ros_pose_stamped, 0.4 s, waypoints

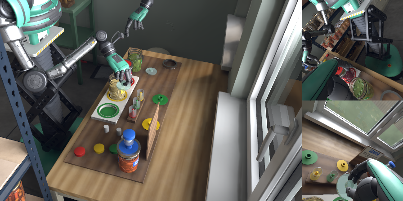R 478 -106 184, 7 -3 -100, 90 -43 8, 15, tips 15 33 124, 23 63 125, 7 62 125, -10 42 56, -22 41 51. L 408 298 231, 0 0 -100, 51 86 0, 96, tips 15 12 123, 24 -106 124, 6 -106 125, -10 -40 66, -22 -39 60. Base. Camera 806 -1078 963, -14 74 -65, 97 25 7
right_pose: {position: {x: 0.4784, y: -0.1057, z: 0.1836}, orientation: {x: 0.844, y: 0.534, z: 0.022, w: 0.034}}
right_gripper: {position: 0.0145}
right_thumb: {thumb_x: 0.0154, thumb_y: 0.0327, thumb_z: 0.1239}
right_index: {index_x: 0.0232, index_y: 0.0625, index_z: 0.1250}
right_middle: {middle_x: 0.0066, middle_y: 0.0619, middle_z: 0.1247}
right_ring: {ring_x: -0.0097, ring_y: 0.0421, ring_z: 0.0561}
right_little: {little_x: -0.0220, little_y: 0.0414, little_z: 0.0510}
left_pose: {position: {x: 0.4076, y: 0.2982, z: 0.2309}, orientation: {x: 0.265, y: 0.964, z: -0.001, w: 0.003}}
left_gripper: {position: 0.0960}
left_thumb: {thumb_x: 0.0150, thumb_y: 0.0121, thumb_z: 0.1227}
left_index: {index_x: 0.0240, index_y: -0.1058, index_z: 0.1243}
left_middle: {middle_x: 0.0064, middle_y: -0.1062, middle_z: 0.1253}
left_ring: {ring_x: -0.0100, ring_y: -0.0400, ring_z: 0.0658}
left_little: {little_x: -0.0217, little_y: -0.0387, little_z: 0.0597}
base: {forward: 0.0000, left: 0.0000, turn_left: 0.000}

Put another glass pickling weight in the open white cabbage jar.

right_pose: {position: {x: 0.4237, y: -0.0366, z: 0.1851}, orientation: {x: 0.796, y: 0.605, z: 0.020, w: 0.029}}
right_gripper: {position: 0.0000}
right_thumb: {thumb_x: 0.0164, thumb_y: 0.0467, thumb_z: 0.1188}
right_index: {index_x: 0.0220, index_y: 0.0551, index_z: 0.1228}
right_middle: {middle_x: 0.0062, middle_y: 0.0550, middle_z: 0.1218}
right_ring: {ring_x: -0.0098, ring_y: 0.0423, ring_z: 0.0559}
right_little: {little_x: -0.0213, little_y: 0.0406, little_z: 0.0517}
left_pose: {position: {x: 0.4063, y: 0.3526, z: 0.1478}, orientation: {x: 0.263, y: 0.965, z: -0.001, w: 0.001}}
left_thumb: {thumb_x: 0.0151, thumb_y: 0.0120, thumb_z: 0.1227}
left_index: {index_x: 0.0239, index_y: -0.1058, index_z: 0.1245}
left_middle: {middle_x: 0.0063, middle_y: -0.1055, middle_z: 0.1253}
left_ring: {ring_x: -0.0100, ring_y: -0.0400, ring_z: 0.0660}
left_little: {little_x: -0.0215, little_y: -0.0387, little_z: 0.0597}
